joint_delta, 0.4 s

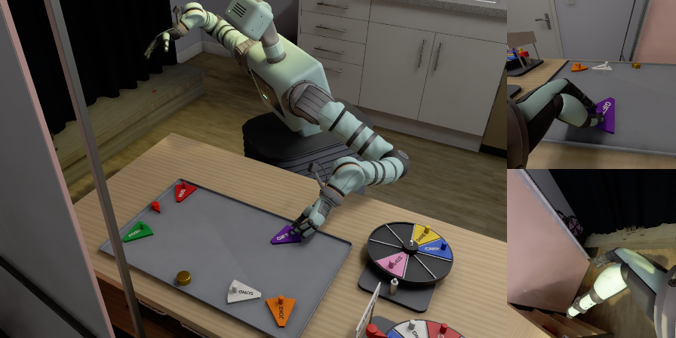R joints 3 91 57 140 -127 89 -67, 470 -287 211, 61 68 -42, 58 -74 -34, 81, tips 13 -10 103, 18 89 104, 3 90 105. L joints -25 46 65 121 90 -69 79, 369 583 26, 62 -35 -71, -50 -87 -1, 3, tips 13 -26 105, 14 -45 106, 5 -37 62. Torso joints 89. Base. Camera 824 1358 881, -33 -74 -59, -91 42 -2

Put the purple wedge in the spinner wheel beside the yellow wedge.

R500500500500500500500500 L487517520502518492515497t502484495i502511495m500500496 B500500500
